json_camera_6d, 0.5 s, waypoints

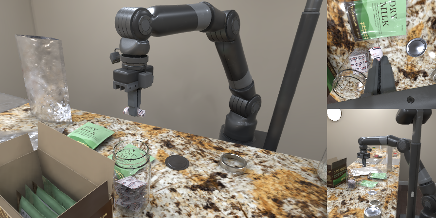R -80 5 589, -6 91 40, 52 -32 79, 2. Camera 453, 6 -92 -40
{"arm": {"position": [-0.080, 0.005, 0.589], "rotation": [-0.853, -0.253, 0.456, 0.519, -0.317, 0.794], "gripper": 0.002}}

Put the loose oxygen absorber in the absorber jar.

{"arm": {"position": [-0.066, 0.053, 0.468], "rotation": [-0.980, -0.129, 0.152, 0.190, -0.384, 0.904], "gripper": 0.000}}
